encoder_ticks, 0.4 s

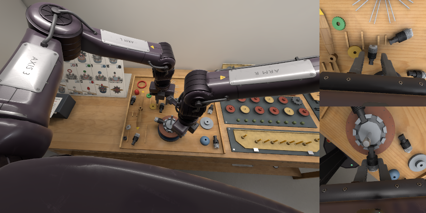R joints 100 16 -115 113 -66 0 -55, 362 -27 96, 0 0 -100, 87 -49 0, 23. L joints 97 19 -121 84 -61 9 -20, 515 95 62, 0 -1 -100, 7 -100 1, 37. Torso joints 775. Base. Head 13 58. Camera 124 16 651, 52 12 -85, 23 -97 0
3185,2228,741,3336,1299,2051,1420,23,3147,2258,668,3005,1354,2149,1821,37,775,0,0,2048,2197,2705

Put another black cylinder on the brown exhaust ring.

3176,2224,735,3331,1305,2042,1417,9,3147,2258,668,3005,1354,2149,1821,37,775,0,0,2048,2196,2705
